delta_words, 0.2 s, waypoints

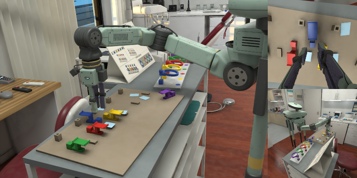R -158 387 846, 0 100 1, 33 0 95, 28. Base. Camera 468, -3 37 93, 100 7 0

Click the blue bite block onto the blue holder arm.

R down 15 away 1 tipaway 0 B500500500
